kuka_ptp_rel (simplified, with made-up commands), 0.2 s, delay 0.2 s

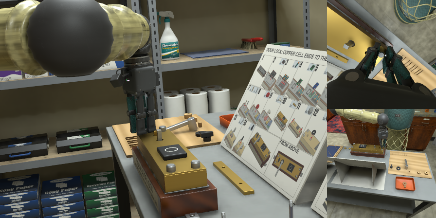R joints 91 44 87 124 -91 -88 -125, 590 -89 104, 0 0 -100, -42 91 0, 19. Torso joints 657. Camera 509 -1206 381, 12 97 -21, 99 -14 -8

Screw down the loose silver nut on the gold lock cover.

PTP_REL {A1 0.14, A2 0.07, A3 -0.40, A4 0.02, A5 -0.08, A6 0.36, A7 -4.21}
SET_torso({t1 1.9})
